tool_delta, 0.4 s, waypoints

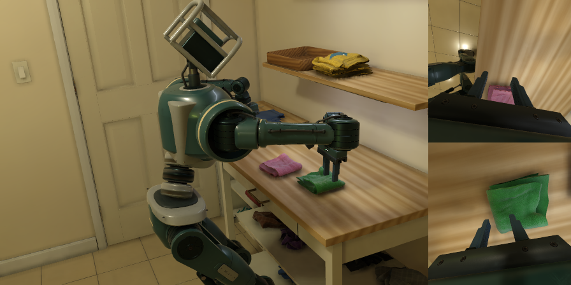R 354 683 1463, -4 100 8, -36 -9 93, 42. L 89 612 1816, 9 100 3, 94 -9 34, 50. Base. Camera 1524, -3 33 94, 100 9 0

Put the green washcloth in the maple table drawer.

R499491504498500500500 L500500500 B500500500
